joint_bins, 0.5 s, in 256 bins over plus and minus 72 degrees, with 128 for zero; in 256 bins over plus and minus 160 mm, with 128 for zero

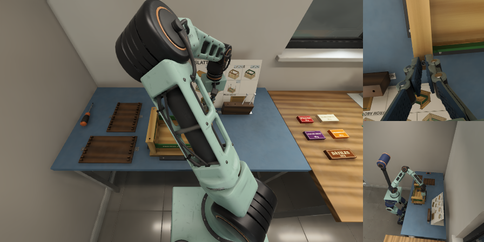R joints -50 44 -69 108 47 62 132, 490 0 165, 0 0 -100, -17 99 0, 10. Torso joints 368. Base. Head 0 53. Camera -6 135 689, 61 0 -79, 0 -100 0

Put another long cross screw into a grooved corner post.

128 126 127 127 126 129 127 38 128 128 128 128 128 128
